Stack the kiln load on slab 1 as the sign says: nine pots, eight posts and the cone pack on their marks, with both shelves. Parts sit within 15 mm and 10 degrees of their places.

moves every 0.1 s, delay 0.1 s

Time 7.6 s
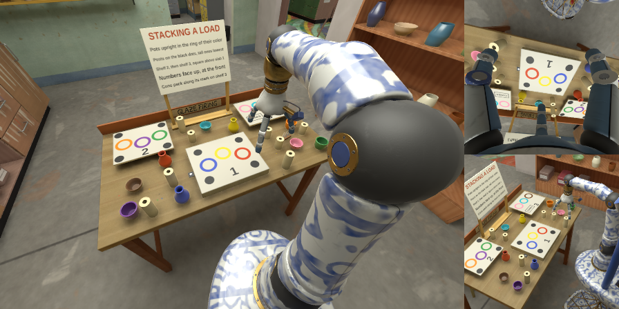C549 R526600358500600499401500490142t500418647i571541647m429541647e535534275 E494549

B546496548
B546496548
B545496547
B543497545
B540497541
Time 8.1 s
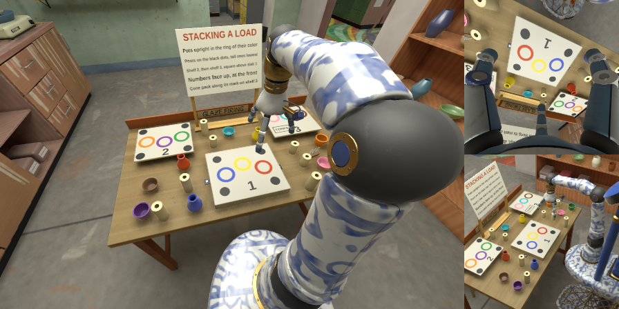C549 R526600358500600499401500490142t500418647i571541647m429541647e535534275 E494549

B535497536
B529497531
B522497524
B515498516
B508499508
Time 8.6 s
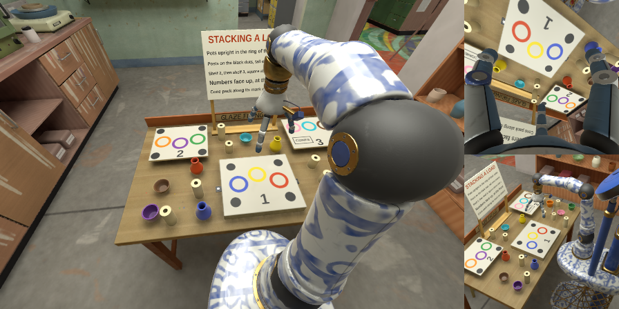C549 R526600358500600499401500490142t500418647i571541647m429541647e535534276 E494549

hold
hold
hold
hold
hold
